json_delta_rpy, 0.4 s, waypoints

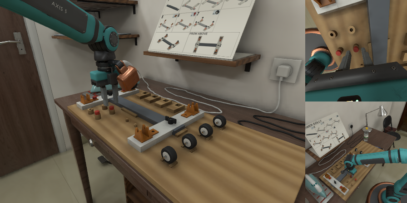R 381 323 831, 0 0 -100, 93 38 0, 32. Camera 315 -322 1084, 32 87 -38, 94 -35 -2

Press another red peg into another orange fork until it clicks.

{"arm": {"position": {"x": 0.1, "y": -0.4, "z": -20.2}, "rotation": {"roll": -0.1, "pitch": 0.1, "yaw": -0.3}, "grip": 0.28}}
